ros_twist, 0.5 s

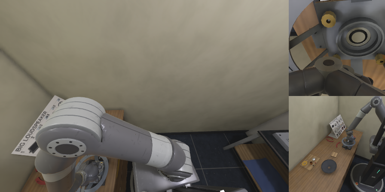R 153 416 72, 35 -17 -92, 33 94 -5, 43, tips 0 30 122, 30 -53 61, 0 96 174, -30 -55 58. Base. Camera 17 143 864, 64 -13 -75, -20 -98 0

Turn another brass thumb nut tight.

twist: {linear: {x: -0.056, y: 0.030, z: 0.029}, angular: {x: 0.00, y: 0.00, z: 0.00}}
gripper: {position: 0.023}
thumb: {thumb_x: 0.000, thumb_y: 0.000, thumb_z: 0.000}
index: {index_x: 0.000, index_y: 0.000, index_z: 0.000}
middle: {middle_x: 0.000, middle_y: -0.013, middle_z: 0.003}
ring: {ring_x: 0.000, ring_y: 0.000, ring_z: 0.000}
cmd_vel: {linear: {x: 0.000, y: 0.000}, angular: {z: -0.002}}
